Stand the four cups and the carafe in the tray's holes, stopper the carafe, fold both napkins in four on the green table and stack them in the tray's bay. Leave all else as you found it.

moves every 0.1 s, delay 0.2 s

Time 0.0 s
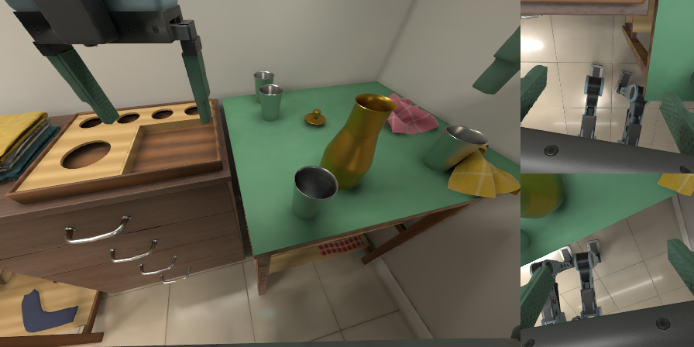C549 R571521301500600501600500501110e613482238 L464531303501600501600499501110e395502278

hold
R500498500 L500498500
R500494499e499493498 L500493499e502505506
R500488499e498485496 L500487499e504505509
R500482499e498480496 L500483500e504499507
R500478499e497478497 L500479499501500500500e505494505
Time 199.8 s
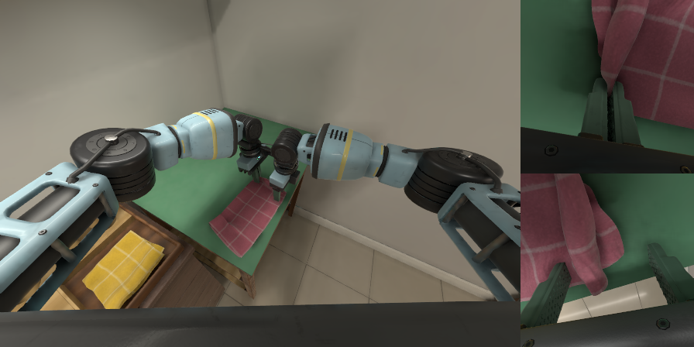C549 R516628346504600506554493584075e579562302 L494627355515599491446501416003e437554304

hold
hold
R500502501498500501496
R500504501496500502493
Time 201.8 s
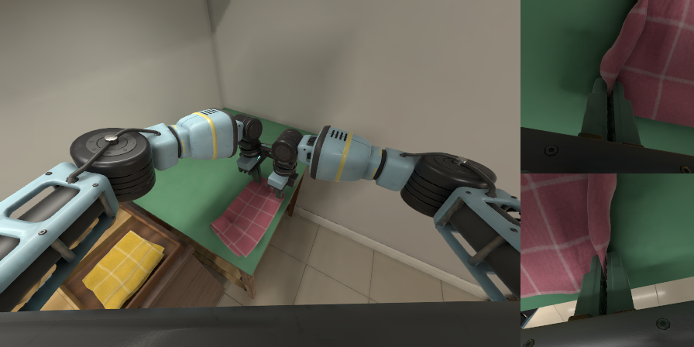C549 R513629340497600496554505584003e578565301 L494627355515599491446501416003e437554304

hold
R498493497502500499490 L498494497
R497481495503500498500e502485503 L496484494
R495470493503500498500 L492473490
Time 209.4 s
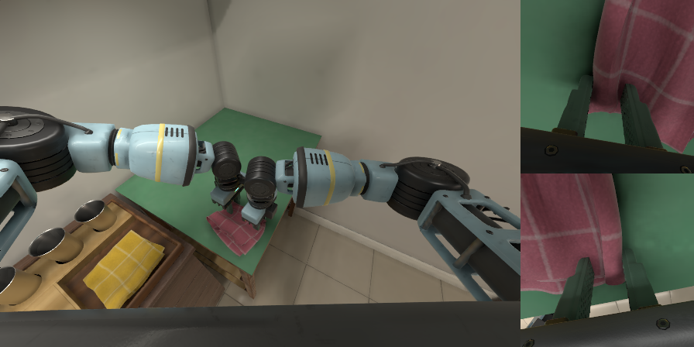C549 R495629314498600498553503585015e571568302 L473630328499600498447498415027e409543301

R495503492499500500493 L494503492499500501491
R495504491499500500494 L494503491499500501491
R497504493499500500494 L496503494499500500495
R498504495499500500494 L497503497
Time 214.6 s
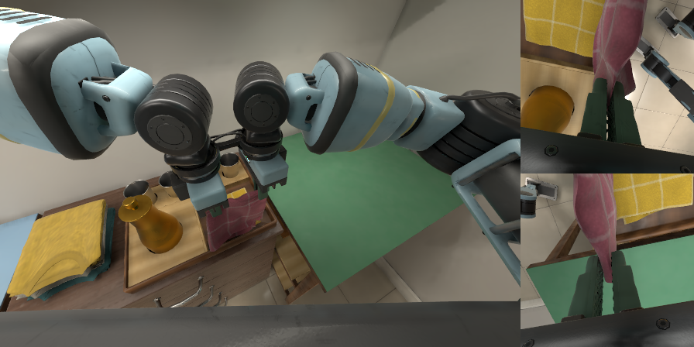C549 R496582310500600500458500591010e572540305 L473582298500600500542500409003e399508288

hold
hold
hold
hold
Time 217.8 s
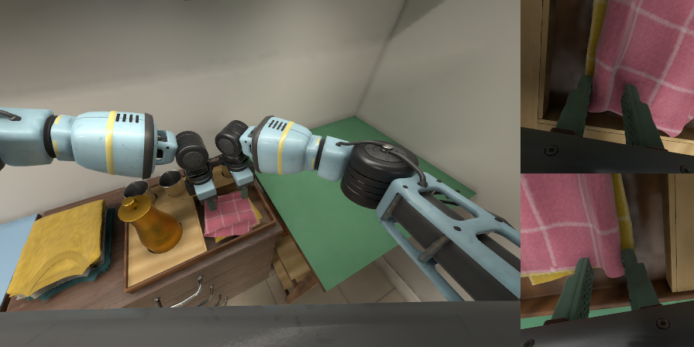C549 R481622338502600495456505590029e546559304 L457622327502600496544495410029e396534295

hold
R500499500 L500499500
hold
hold
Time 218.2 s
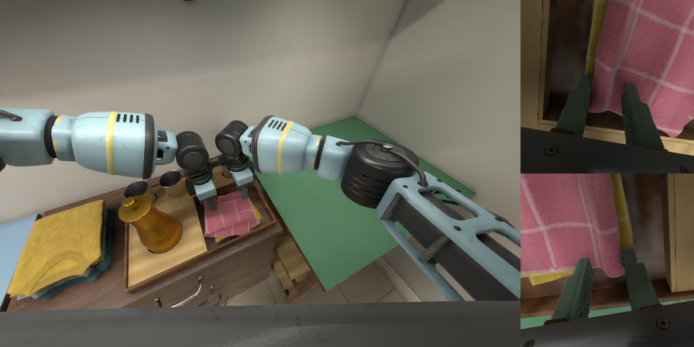C549 R481622338502600495456505590029e546559304 L457622327502600495544495410029e396534295

R498485504 L498485504
R498469507500501500513 L497469506500500500513
R503459501 L497459498e493476492
R511458492501500500524 L500458486501500501524
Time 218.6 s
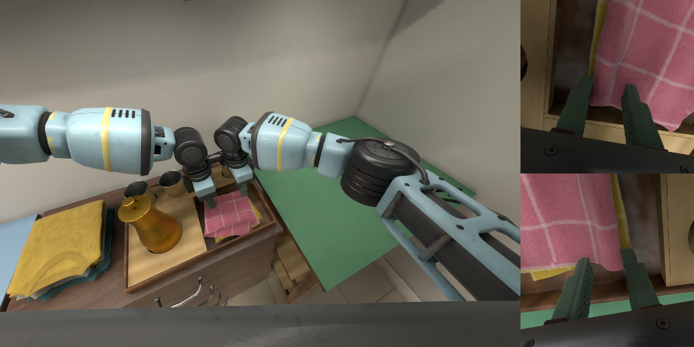C549 R480615340502600495457505590038e546556304 L456615328502600496544495410038e394531294

R519458483502500501500 L503457475
R525460476501500501524e539479503 L504459466502500501524
R527461473501500501500 L504462463502500501500e491474484
R525463474501500501514 L505464464501500501514e494474485
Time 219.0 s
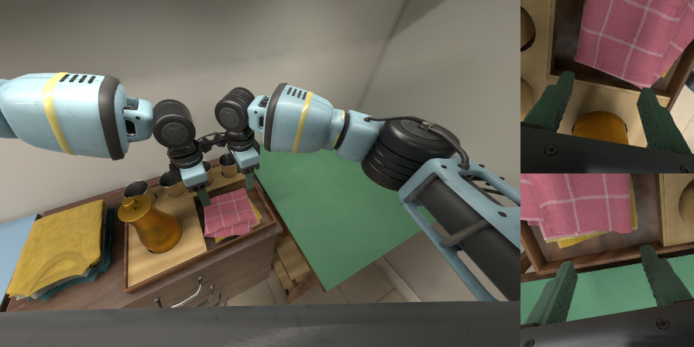C549 R487597333501600498457502590076e558547306 L457597318501600498544498410076e389519288

R520471480501500500500 L504471472501500501500e496480488
R514481486 L503480481e497487491
R507491492500500500500 L500491490
hold
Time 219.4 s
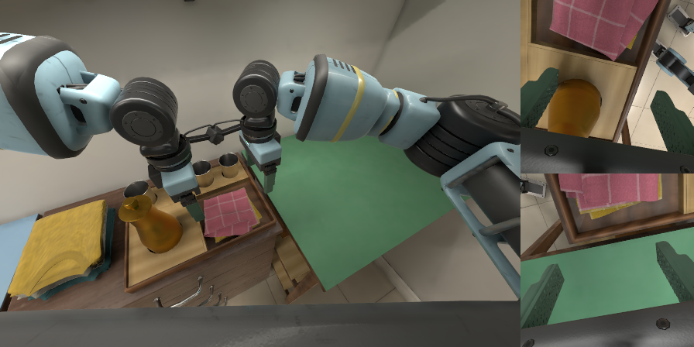C549 R496584324500600500457500590090e570540305 L458584306500600501544500410090e387510282

hold
hold
R493513493497500500479
R486527486494500501460
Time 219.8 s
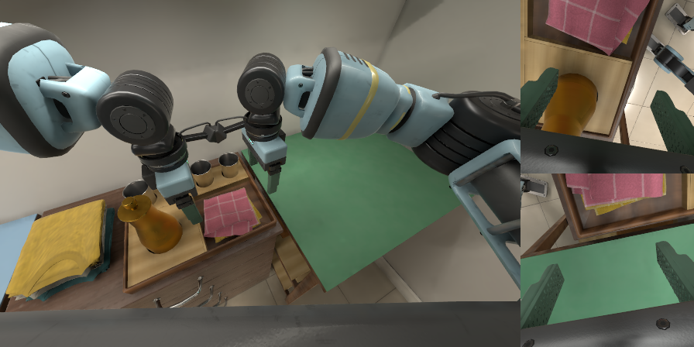C549 R497583323500600500457500590090e571540305 L458583305500600500544500410090e387510282

R480538481493500501460
R477543478492500501460
R476545476492500501460
R477545477492501501460e482527497
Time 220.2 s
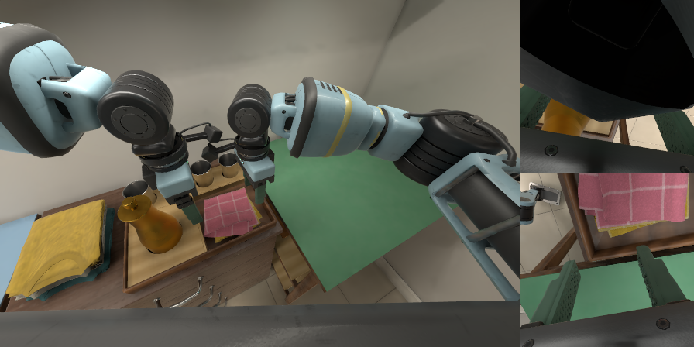C549 R489598315499599490457509590041e565550305 L458583305500600500544500410090e387510282

R482542483495501501500
R488538489497500501500
R494530494
R497522497
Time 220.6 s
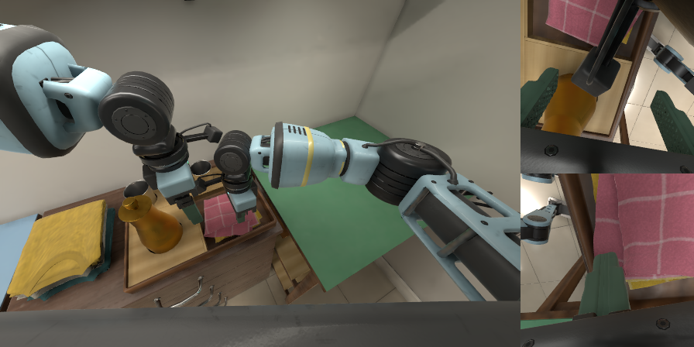C549 R481617308498598481457516589000e558562304 L458584305500600500544500410090e387510282

R499517499
R500513500
R500507500
R500502500
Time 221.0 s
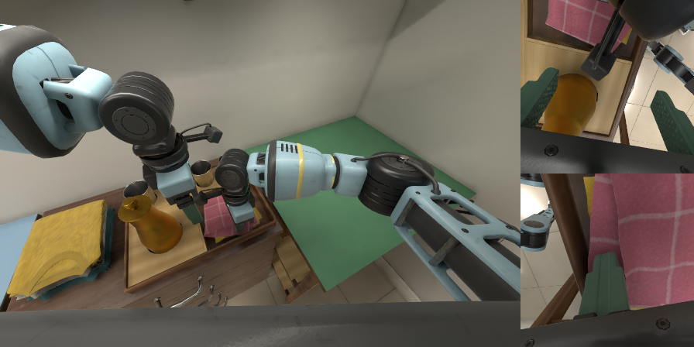C549 R480626307498598481457516589000e557566303 L458584305500600500544500410090e387510282

hold
hold
R505501503
R511502506
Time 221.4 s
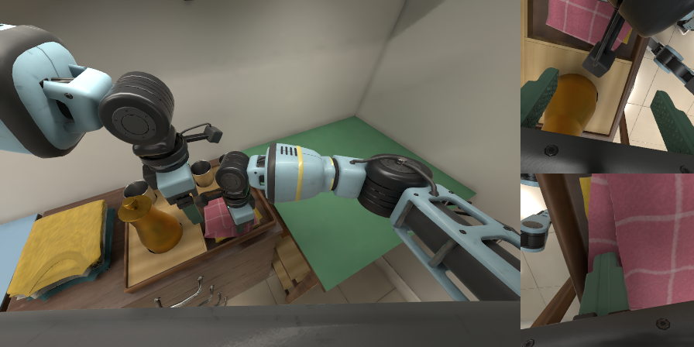C549 R480626307497598481457516589000e557567303 L458584305500600500544500410090e387510282

R514502507 L501500500
R513500507
R508500504
hold
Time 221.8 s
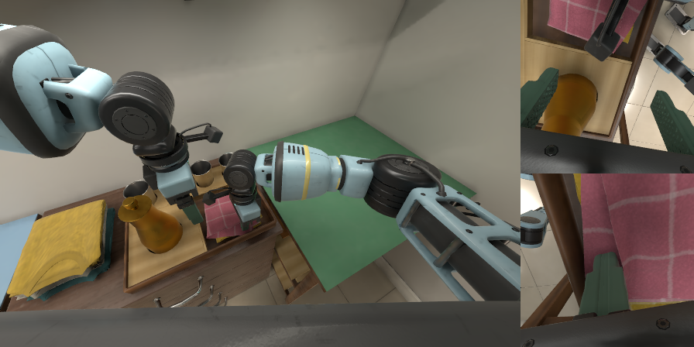C549 R485627310497598481457516589000e561567303 L459584305500600500544500410090e387510282

hold
hold
R500485501e500489503
R500470503501500500518e502481505
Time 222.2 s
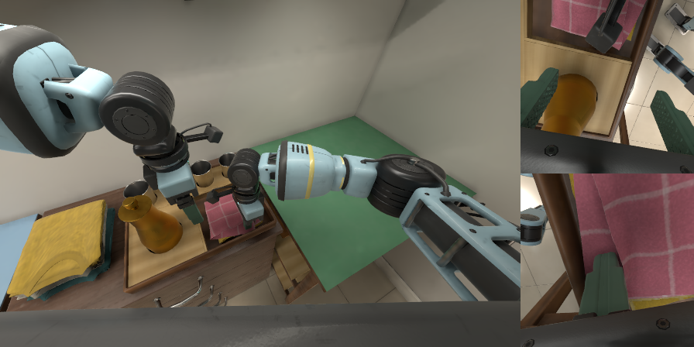C549 R486627310497598481457516589000e562567303 L459584305500600500544500410090e387510282

R504461507502500500500e505477505
R508458510504500499540
R512454515506500499530
R516453517507499499540
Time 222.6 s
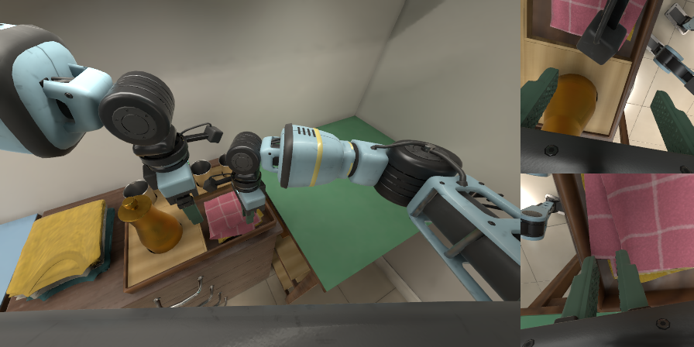C549 R488611313498599485457513589032e564557305 L459584305500600500544500410090e387510282

R517453519508499499530
R515455518507500499529
R512465514505500499500e508475499
R509476510504500499500
